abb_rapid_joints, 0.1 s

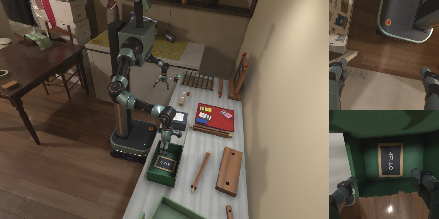R joints 6 71 77 68 -88 82, 429 -644 951, 6 -4 -100, -6 -100 4, 98, tips 0 -58 146, 12 56 147, -12 57 147. L joints -38 26 109 29 -74 17, 180 320 678, -9 -10 -99, -98 -18 11, 126, tips 0 75 145, 12 -74 147, -12 -74 147. Torso joints 742. Base. Camera 512 -1345 1831, -12 75 -65, 97 22 8
T_ROB_R: MoveAbsJ [5.8,70.6,77.3,68.0,-87.6,81.6], vmax, fine, tool0;
T_ROB_R: g_MoveTo 97.5;
T_ROB_R: Set_thumb [0.0,-58.1,145.6];
T_ROB_R: Set_index [11.5,56.5,147.2];
T_ROB_R: Set_middle [-11.5,56.5,147.0];
T_ROB_L: MoveAbsJ [-38.1,26.1,109.3,28.6,-74.0,17.3], vmax, fine, tool0;
T_ROB_L: g_MoveTo 126.1;
T_ROB_L: Set_thumb [0.0,75.1,145.4];
T_ROB_L: Set_index [11.5,-74.1,146.5];
T_ROB_L: Set_middle [-11.5,-74.1,146.5];
Set_torso [742.0];
Set_base [0.0,0.0,0.0];

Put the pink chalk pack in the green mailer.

T_ROB_R: MoveAbsJ [-4.8,77.8,91.0,73.6,-80.0,98.5], vmax, fine, tool0;
T_ROB_R: g_MoveTo 98.0;
T_ROB_R: Set_thumb [0.0,-58.4,145.6];
T_ROB_R: Set_index [11.5,56.8,147.1];
T_ROB_R: Set_middle [-11.5,56.8,147.0];
Set_base [-0.1,-0.2,0.0];
